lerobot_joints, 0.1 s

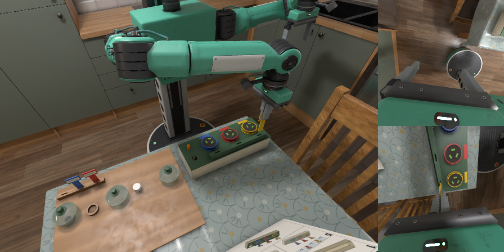R joints 107 2 -101 80 -72 83 -14, 571 109 187, 0 1 -100, -100 1 0, 2. L joints 96 91 -62 129 112 -116 43, 338 442 285, 0 1 -100, 0 -100 -1, 110. Torso joints 518. Camera 913 -303 635, -66 26 -71, 42 91 -6
{"right_j1.pos": 107.0, "right_j2.pos": 2.1, "right_j3.pos": -100.7, "right_j4.pos": 79.8, "right_j5.pos": -71.5, "right_j6.pos": 83.1, "right_j7.pos": -14.3, "right_grip.pos": 2, "left_j1.pos": 95.6, "left_j2.pos": 91.1, "left_j3.pos": -62.0, "left_j4.pos": 129.0, "left_j5.pos": 112.0, "left_j6.pos": -115.6, "left_j7.pos": 42.7, "left_grip.pos": 100, "t1.pos": 518.4}

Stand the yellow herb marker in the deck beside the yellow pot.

{"right_j1.pos": 106.6, "right_j2.pos": 2.1, "right_j3.pos": -101.0, "right_j4.pos": 79.8, "right_j5.pos": -71.9, "right_j6.pos": 82.7, "right_j7.pos": -14.3, "right_grip.pos": 0, "left_j1.pos": 95.6, "left_j2.pos": 91.1, "left_j3.pos": -62.0, "left_j4.pos": 129.0, "left_j5.pos": 112.0, "left_j6.pos": -115.6, "left_j7.pos": 42.7, "left_grip.pos": 100, "t1.pos": 518.4}
